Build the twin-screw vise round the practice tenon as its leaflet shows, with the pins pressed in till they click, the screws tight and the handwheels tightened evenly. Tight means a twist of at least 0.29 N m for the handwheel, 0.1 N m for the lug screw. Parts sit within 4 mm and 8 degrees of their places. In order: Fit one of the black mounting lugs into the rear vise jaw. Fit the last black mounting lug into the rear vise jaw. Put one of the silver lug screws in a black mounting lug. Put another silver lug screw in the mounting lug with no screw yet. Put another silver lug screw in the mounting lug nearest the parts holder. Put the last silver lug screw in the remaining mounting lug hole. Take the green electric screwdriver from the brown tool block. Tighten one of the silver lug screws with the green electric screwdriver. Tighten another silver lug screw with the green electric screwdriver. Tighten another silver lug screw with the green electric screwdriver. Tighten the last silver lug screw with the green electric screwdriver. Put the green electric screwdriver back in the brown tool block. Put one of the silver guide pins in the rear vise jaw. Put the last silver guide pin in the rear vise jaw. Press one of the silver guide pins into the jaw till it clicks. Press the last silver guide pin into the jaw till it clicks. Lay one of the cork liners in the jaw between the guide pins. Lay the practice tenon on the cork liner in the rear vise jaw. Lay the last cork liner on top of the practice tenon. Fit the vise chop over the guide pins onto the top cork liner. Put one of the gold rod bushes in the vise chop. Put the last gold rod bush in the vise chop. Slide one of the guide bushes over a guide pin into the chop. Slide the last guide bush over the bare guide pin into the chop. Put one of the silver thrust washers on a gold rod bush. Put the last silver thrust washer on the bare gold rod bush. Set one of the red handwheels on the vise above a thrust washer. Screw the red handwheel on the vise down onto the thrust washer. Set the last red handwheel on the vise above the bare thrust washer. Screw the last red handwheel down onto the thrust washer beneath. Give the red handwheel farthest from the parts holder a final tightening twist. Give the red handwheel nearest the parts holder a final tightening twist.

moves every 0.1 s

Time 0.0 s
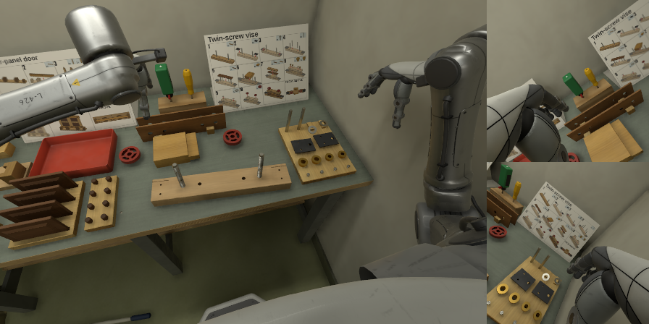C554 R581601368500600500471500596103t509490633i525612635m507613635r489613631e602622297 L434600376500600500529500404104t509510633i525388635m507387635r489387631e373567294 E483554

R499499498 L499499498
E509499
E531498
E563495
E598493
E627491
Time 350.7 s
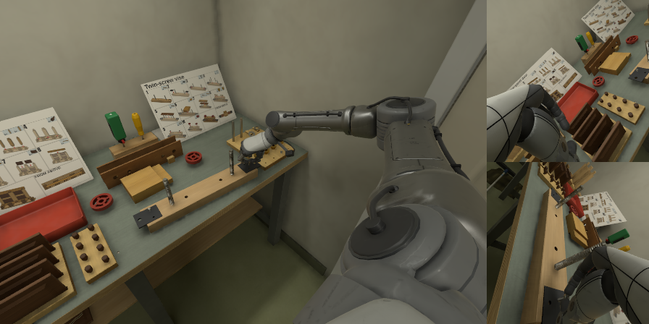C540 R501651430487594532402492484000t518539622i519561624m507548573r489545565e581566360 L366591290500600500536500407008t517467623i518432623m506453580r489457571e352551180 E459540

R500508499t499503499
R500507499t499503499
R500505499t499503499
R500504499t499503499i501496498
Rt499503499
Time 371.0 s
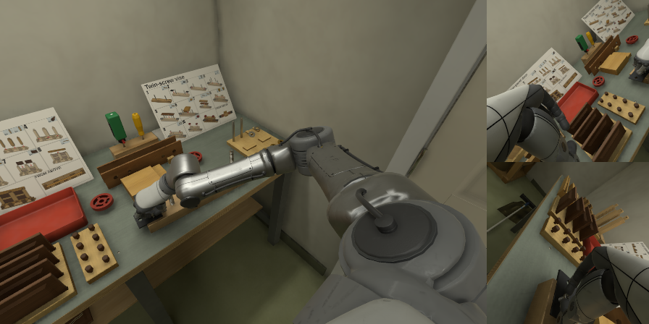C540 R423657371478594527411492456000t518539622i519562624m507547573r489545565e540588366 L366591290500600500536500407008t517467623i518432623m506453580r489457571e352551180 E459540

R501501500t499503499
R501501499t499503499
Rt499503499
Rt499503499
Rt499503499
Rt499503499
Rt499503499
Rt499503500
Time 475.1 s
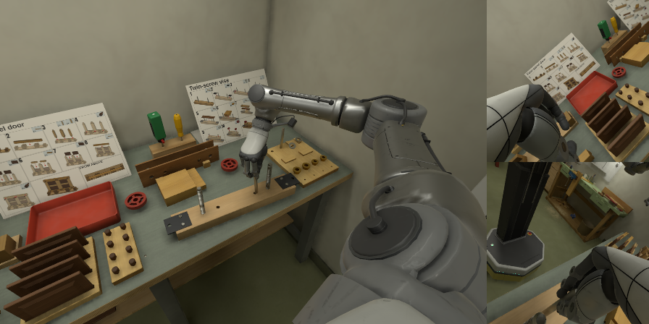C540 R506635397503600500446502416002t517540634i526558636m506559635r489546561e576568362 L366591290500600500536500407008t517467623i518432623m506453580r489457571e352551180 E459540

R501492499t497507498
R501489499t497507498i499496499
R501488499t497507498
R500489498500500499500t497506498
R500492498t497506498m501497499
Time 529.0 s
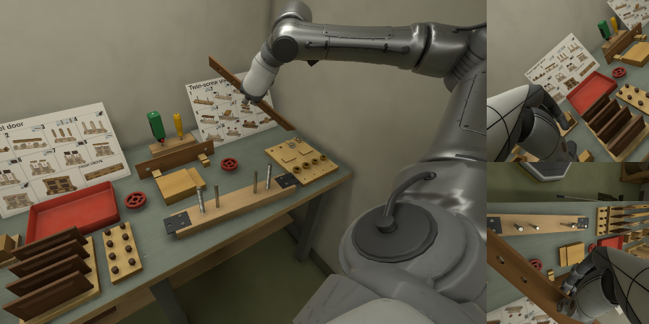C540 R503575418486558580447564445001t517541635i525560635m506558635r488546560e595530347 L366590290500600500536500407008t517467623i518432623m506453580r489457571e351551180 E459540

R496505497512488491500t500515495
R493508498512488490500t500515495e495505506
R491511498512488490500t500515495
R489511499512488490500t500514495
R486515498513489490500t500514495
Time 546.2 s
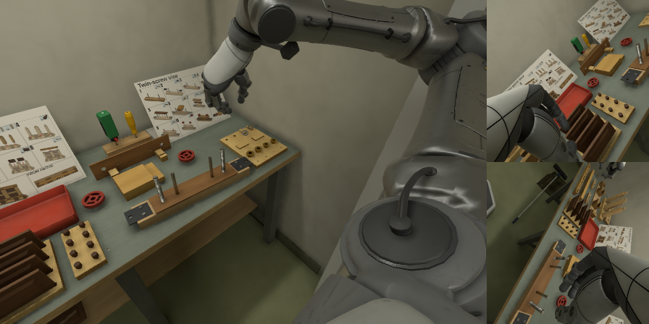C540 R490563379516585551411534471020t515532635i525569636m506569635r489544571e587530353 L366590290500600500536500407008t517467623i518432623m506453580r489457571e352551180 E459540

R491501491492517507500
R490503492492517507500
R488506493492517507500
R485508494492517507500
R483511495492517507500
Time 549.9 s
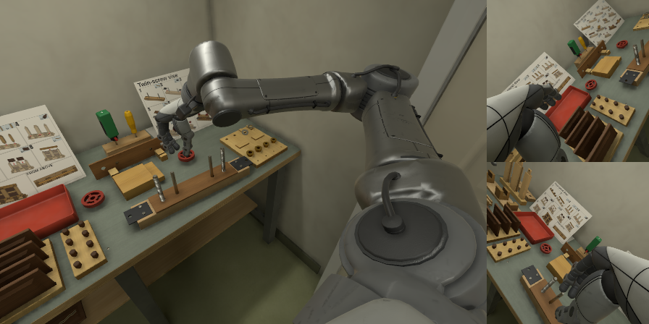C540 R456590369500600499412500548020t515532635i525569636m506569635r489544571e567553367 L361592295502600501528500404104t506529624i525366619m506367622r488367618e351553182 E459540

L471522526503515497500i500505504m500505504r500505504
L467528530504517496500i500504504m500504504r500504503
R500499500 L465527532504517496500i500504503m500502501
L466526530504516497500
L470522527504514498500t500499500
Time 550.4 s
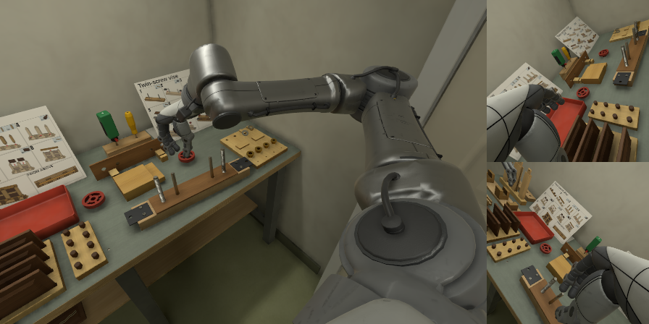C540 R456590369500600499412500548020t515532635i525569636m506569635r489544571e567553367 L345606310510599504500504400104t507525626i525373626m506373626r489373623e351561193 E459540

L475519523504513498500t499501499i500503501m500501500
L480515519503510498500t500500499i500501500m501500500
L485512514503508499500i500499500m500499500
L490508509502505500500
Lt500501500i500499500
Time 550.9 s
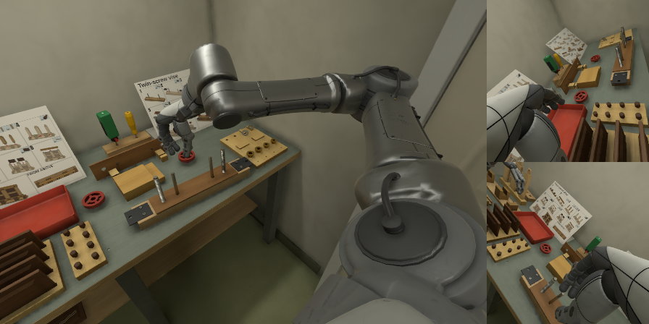C540 R457590368500600499412500548020t515532635i525569636m506569635r489544571e567553367 L336613318514599507485509402104t507522626i525373626m506373626r489373623e352567206 E459540

hold
Lm500501500
L501499499500500500500
hold
hold
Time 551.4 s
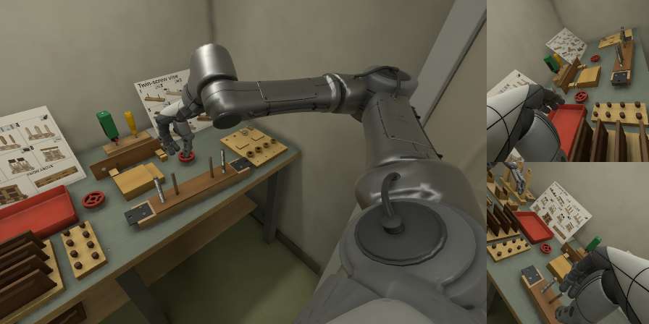C540 R457590368500600499412500548020t515532635i525569636m506569635r489544571e567553367 L336613318514599507485509402104t507524626i525373626m506374626r489373623e351568207 E459540

B501501497
B503504489
B506509476
B510515463
B514519452
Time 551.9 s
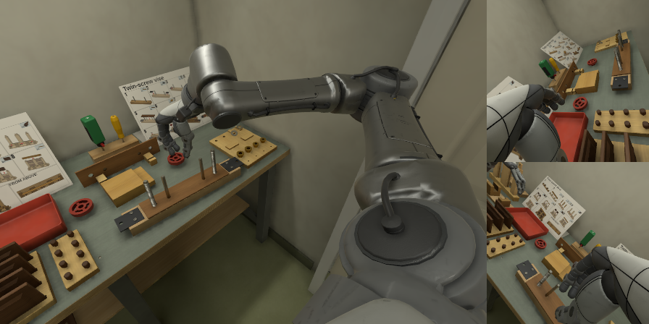C540 R456590369500600499412500548020t515532635i525569636m506569635r489544571e565553368 L336613318513599507485509402104t507524626i525373626m506374626r489373623e352568205 E459540

B517523442
B519526433
B521528425
B523529421
B524531418
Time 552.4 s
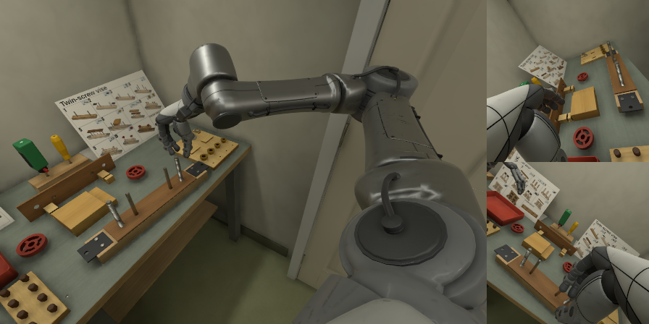C540 R456590369500600499412500548020t515532635i525569636m506569635r489544571e565553369 L336613318514599507485509402104t507524626i525373626m506374626r489373623e354568203 E459540

B524531418
B524530420
B522528425
B520526432
B517523440
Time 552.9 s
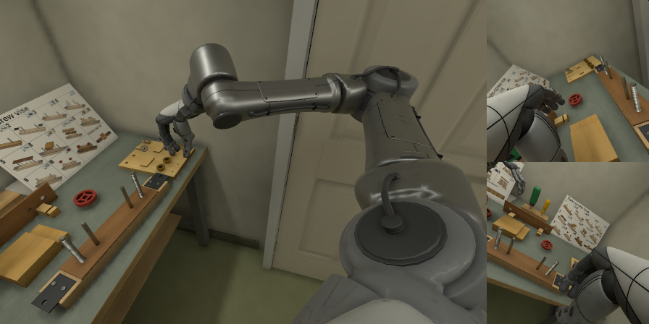C540 R457590368500600499412500548020t515532635i525569636m506569635r489544571e566553368 L336613318514599506485509402104t507524626i525373626m506374626r489373623e354568204 E459540

B514519450
B511515461
B507510474
B504505487
hold
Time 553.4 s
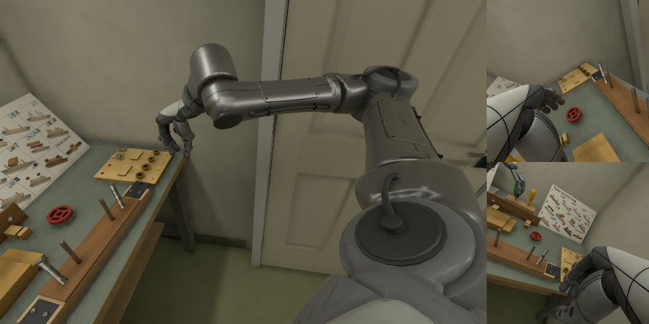C540 R457590368500600499412500548020t515532635i525569636m506569635r489544571e568553367 L336613318514599506485509402104t507524626i525373626m506374626r489373623e352567207 E459540

hold
hold
hold
hold
E504500
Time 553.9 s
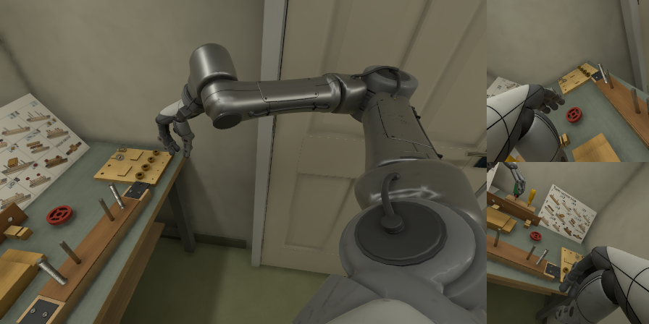C540 R457590368500600499412500548020t515532635i525569636m506569635r489544571e567553367 L336613318514599507485509402104t507524626i525373626m506374626r489373623e352568207 E459540

E523501
E553501
E589502
E619502
E640502
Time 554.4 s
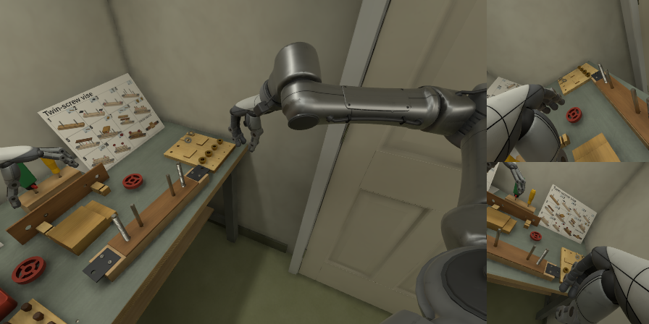C541 R508590374500600499435500576020t515532635i525569636m506569635r489544571e610553333 L377613369515599501451509413104t507524626i525373626m506374626r489373623e352567260 E480541

E647502
E641502
E621502
E589502
E553501
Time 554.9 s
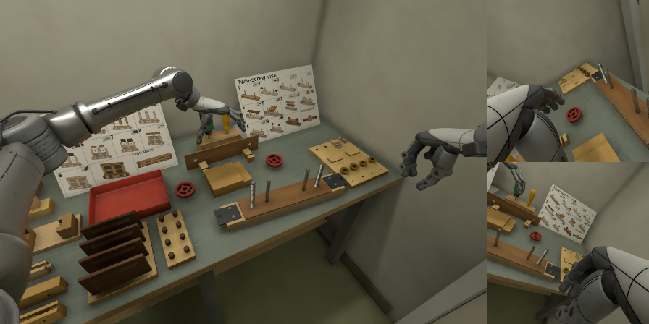C541 R591590338499600500494500600020t515532635i525569636m506569635r489544571e648553244 L484613413513599492409509460104t507524626i525373626m506374626r489373623e398567340 E517541

hold
hold
hold
hold
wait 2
L498507498
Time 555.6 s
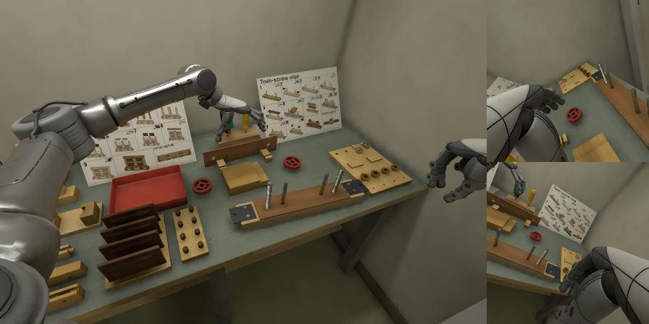C542 R596590333499600500499500600020t515532635i525569636m506569635r489544571e649553236 L494613413512599491407509465104t507524626i525373626m506374626r489373623e404567346 E520541

L497517498
L496528498
L496534498
L495539497500499500500
L495538497
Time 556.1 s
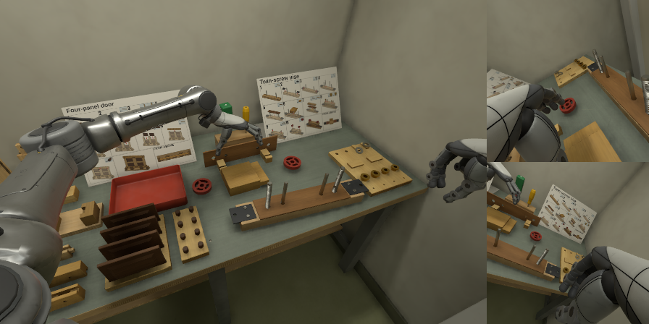C542 R596590333499600500499500600020t515532635i525569636m506569635r489544571e649553235 L492629412512599491407509465104t507524626i525373626m506374626r489373623e404575344 E520541

L496533498
L498527498501500500500
L500520498
L499515498e505506500
L500507499
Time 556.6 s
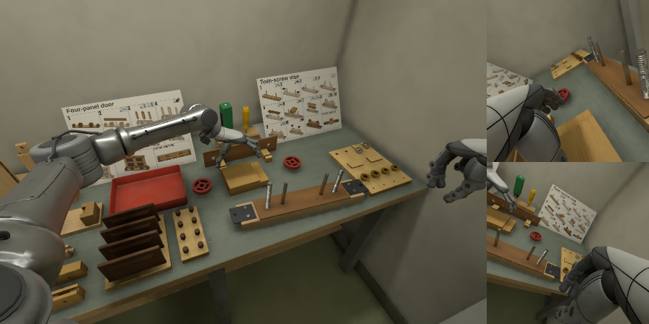C542 R596590333499600500499500600020t515532635i525569636m506569635r489544571e649553235 L491642412512599492407509465104t507524626i525373626m506374626r489373623e405581342 E520541

hold
L500499499
hold
L500500499
L501507499
L502514498
L502520497
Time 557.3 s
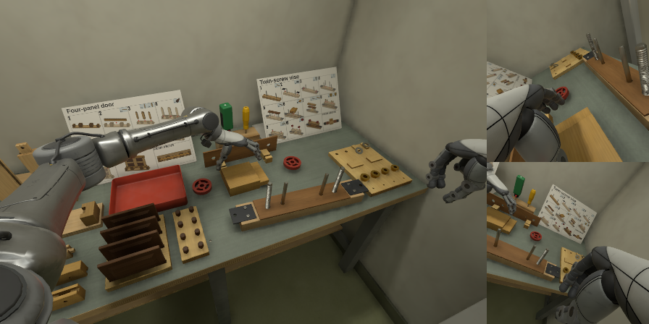C541 R596590333499600500499500600020t515532635i525569636m506569635r489544571e649553236 L492645412512599492407509465104t507524626i525373626m506374626r489373623e406583343 E520541

L502522497
L501523497
L501520498
L500518499
L500518499
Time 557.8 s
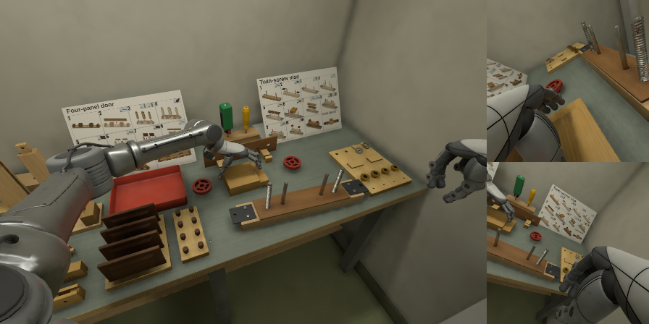C542 R596590333499600500499500600020t515532635i525569636m506569635r489544571e649553236 L492656412512599492407509465104t507524626i525373626m506374626r489373623e409589341 E520541

L499517499
L499513499
L500507499
hold
Lm500500501
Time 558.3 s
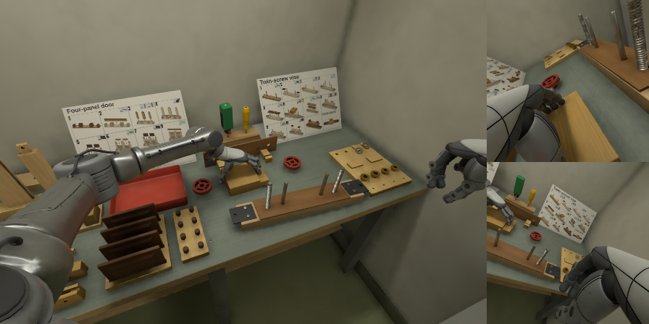C541 R596590333499600500499500600020t515532635i525569636m506569635r489544571e649553236 L492661412513599492407510465104t507524626i525373626m507373626r489373623e411592341 E520541

hold
Lt500499500i500503502r500502501
Lt501495501i500506504m500504503r500505504
Li500506504m499505504
Lt501495502i500506504r500505503
L499502498t500495503i500506504m499506504r500506503
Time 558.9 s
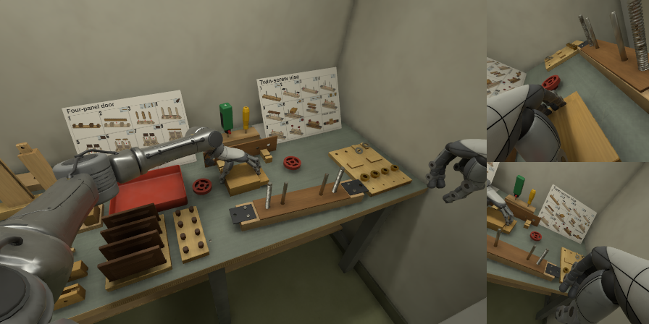C541 R596590333499600500499500600020t515532635i525569636m506569635r489544571e649553236 L493661412514599493407510465104t508519627i525379631m507374628r489378627e411592341 E520541

Li500507504m500507504r500506503
Li500503501m500507504r500505503
Lt499506497i500502500m500508503r500506503
Lm500508504r500506503
Lm500509504r500507502
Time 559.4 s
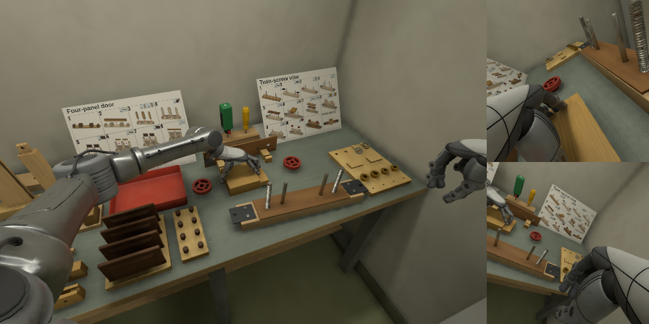C541 R596590333499600500499500600020t515532635i525569636m506569635r489544571e649553236 L493660413515599493407511465104t508520628i525382633m507377631r489382629e411592341 E520541

Lr500507502
Li500500499m500509503r500507501
Lt500501500m500510503r500505501
Lr499500500
Li500499499r500499500
Li500499499
Li500499499
hold
Lt500496502i500507503m500507501r500501500
Lt500493503i500508503
Lt500494502
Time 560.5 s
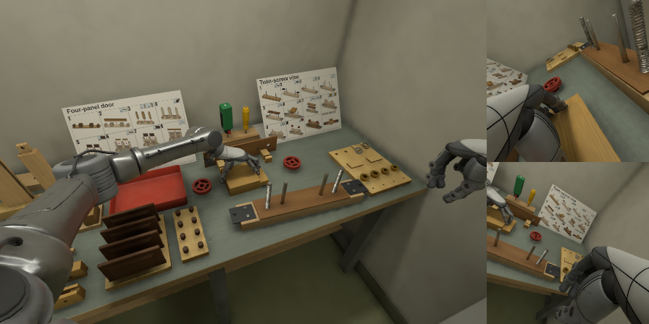C541 R596590333499600500499500600020t515532635i525569636m506569635r489544571e649553236 L493660413515599494407512465104t507522627i525384634m507378632r489385630e411592341 E520541

Lt499497501m500508502
Lt499497501i499509503
Lt499497501i499510503m500509502
Lt499495501i499511503
Lt499495501m500510502r500502501
Lt498494502i500511504
Lt498493502i500512504m500511503r500503501
Lt499489502i499516504m499514504r500504501
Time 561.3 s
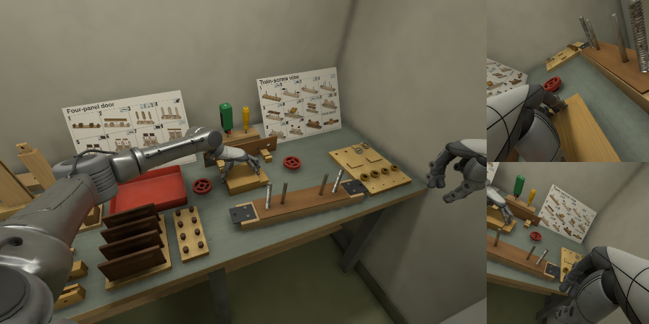C541 R596590333499600500499500600020t515532635i525569636m506569635r489544571e649553236 L493660413515599494407512465104t508518629i525384634m507379632r489384630e411592341 E520541

Lt499487502i499518504m499514504
Lt499487503i499519504m499515504
Lt498487503i499519504m499516504r500504501
Lt498486503i499520505m499517504
Lt498484503
Lt498483503i499521504r500504501
L498502497t498482503i499522504m499518503
L498498498t498481503i499523505r500505501
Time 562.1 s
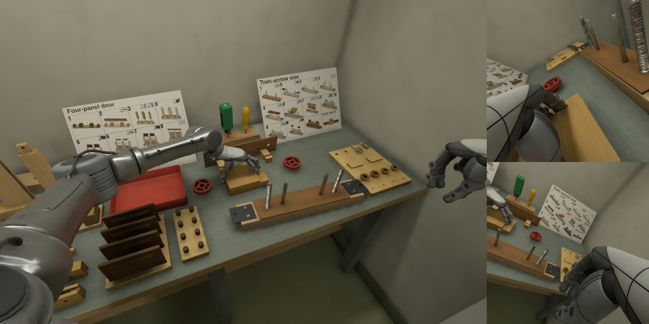C541 R596590333499600500499500600020t515532635i525569636m506569635r489544571e649553236 L493660413515599494407512465104t508516630i525385633m507379633r489385630e410592341 E520541

L498493498498500502500t498480503i499524505
L498488498t498479503i499525505m499515503r500506502e499489504
L499482498t498478503i499526505m499510502r500507502
L500475499t498476504
L500471499t497477503r500508502
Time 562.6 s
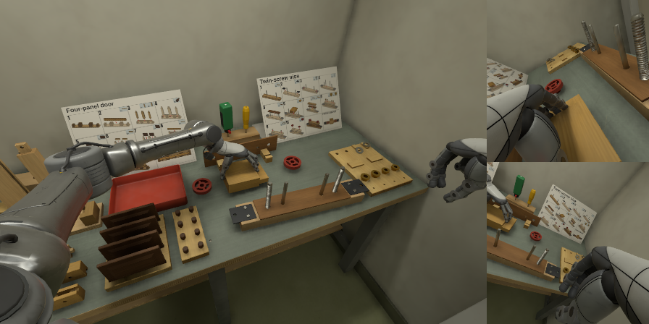C542 R596590333499600500499500600020t515532635i525569636m506569635r489544571e649553235 L492655411513599492407510464104t508516630i525385634m507385634r489385631e408587341 E520541

L501469499t497476503
L501466500t497476503
L501464500t497476503
L501463499t497476503
L503463498t497476503
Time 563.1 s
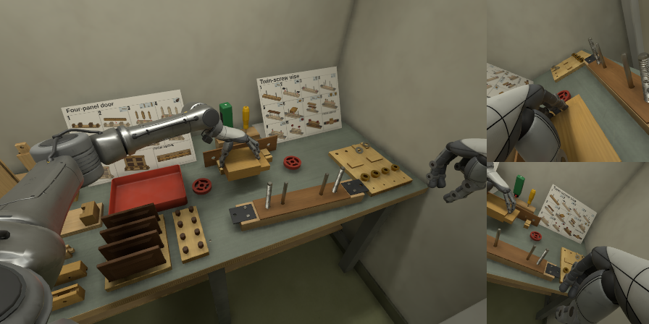C542 R596590333499600500499500600020t515532635i525569636m506569635r489544571e649553235 L493638412513599492407509464104t508517630i525386634m507385634r489385631e405580343 E520541

L506464496500497500500t497476503i499526504
L508464496501494500500t497477503
L510466494501491500500t497477503m500509501r501508502e497484503
L512468493500490500500t497476503e499486503
L514469491500489500500t497476503e500487503
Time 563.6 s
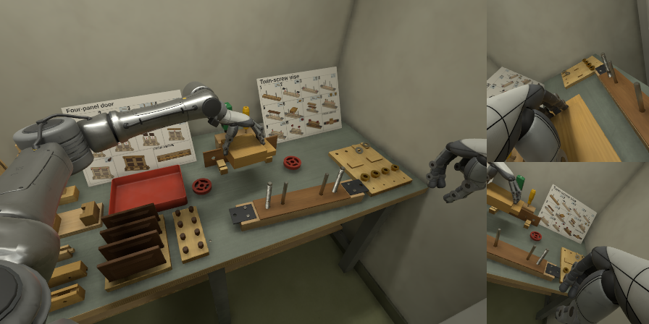C542 R596590333499600500499500600020t515532635i525569636m506569635r489544571e649553235 L497622410513599494412509454104t508517629i526386634m507385634r489385631e402572344 E520541

L516472490500488500500t496476503r500509502e502491503
L518475489501488500500t496476503m499508501e506495504
L519480489500488500500t497476503e508497504
L517485490500488500500t497476503
L514489491500488500500t497476503i498526504
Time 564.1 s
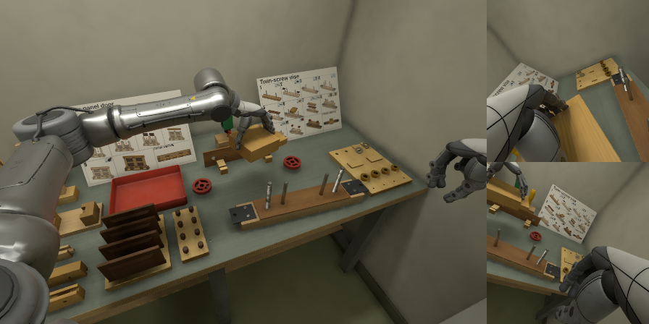C542 R596590333499600500499500600020t515532635i525569636m506569635r489544571e649553235 L506611406514599496424508436104t508517629i526386634m507385634r489386631e404569345 E520541

L512492491501488500500t496476503
L512494491501489500500t496477503
L513496491500489500500t496477503
L513496491500488500500t496476503
L514496491500488500500t496476504
